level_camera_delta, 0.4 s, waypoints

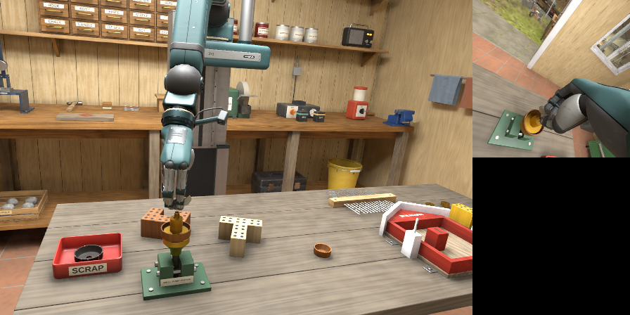R -89 264 601, 0 100 0, -2 0 -100, 12, tips 15 34 124, 21 61 125, 4 61 125. Base. Camera 445, 2 28 96, 100 -7 0

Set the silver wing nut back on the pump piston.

R499500500500500500488t502511497i499492497m500496499 B500500500
